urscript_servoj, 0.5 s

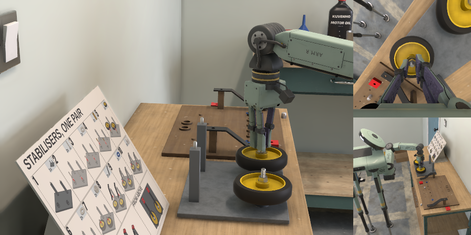R joints -82 110 72 117 64 96 -164, 601 129 96, 0 0 -100, 81 58 0, 16. Torso joints 579. Base. Camera 785 1391 551, 2 -95 -30, -100 -2 0
servoj([-1.4380, 1.9205, 1.2634, 2.0395, 1.1216, 1.6746, -2.8695])
rq_move(220)
set_torso([0.579])
set_base([0.000, 0.000, 0.0000])

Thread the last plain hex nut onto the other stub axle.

servoj([-1.4337, 1.8991, 1.2648, 2.0477, 1.1406, 1.6794, -2.7787])
rq_move(237)
